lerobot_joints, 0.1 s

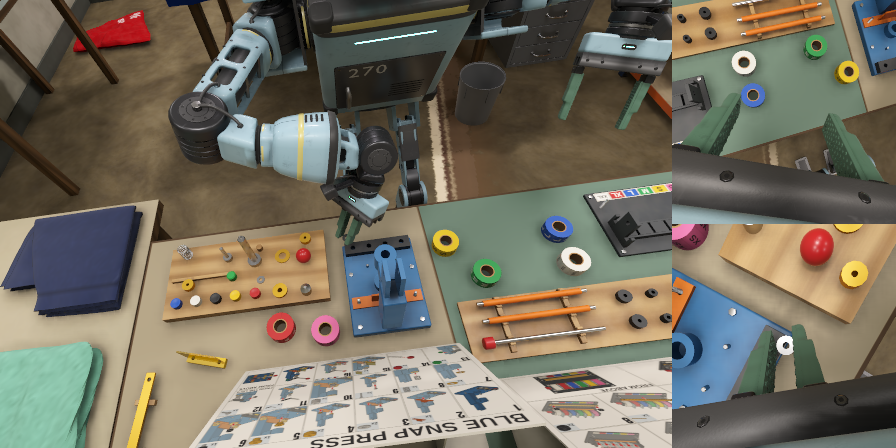R joints 120 28 -103 114 -112 99 137, 483 -163 66, 29 -37 -88, -77 -63 1, 17. L joints 149 74 -94 129 -82 76 30, 448 280 279, 47 -25 -85, -46 -89 0, 78. Torso joints 396. Base. Camera 876 -165 734, -54 -2 -84, 11 99 -9
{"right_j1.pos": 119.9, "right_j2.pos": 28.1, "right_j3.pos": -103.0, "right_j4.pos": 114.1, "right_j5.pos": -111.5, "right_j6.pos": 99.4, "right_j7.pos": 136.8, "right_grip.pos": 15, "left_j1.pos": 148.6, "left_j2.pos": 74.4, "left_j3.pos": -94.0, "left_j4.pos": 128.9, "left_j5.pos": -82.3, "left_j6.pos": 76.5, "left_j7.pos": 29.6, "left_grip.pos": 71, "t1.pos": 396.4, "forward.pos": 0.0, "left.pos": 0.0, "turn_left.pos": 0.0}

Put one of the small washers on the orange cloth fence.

{"right_j1.pos": 119.2, "right_j2.pos": 17.9, "right_j3.pos": -101.5, "right_j4.pos": 100.3, "right_j5.pos": -109.4, "right_j6.pos": 100.0, "right_j7.pos": 137.0, "right_grip.pos": 8, "left_j1.pos": 148.7, "left_j2.pos": 74.4, "left_j3.pos": -93.8, "left_j4.pos": 128.8, "left_j5.pos": -82.1, "left_j6.pos": 76.6, "left_j7.pos": 29.5, "left_grip.pos": 71, "t1.pos": 395.4, "forward.pos": 0.0, "left.pos": 0.0, "turn_left.pos": 0.0}
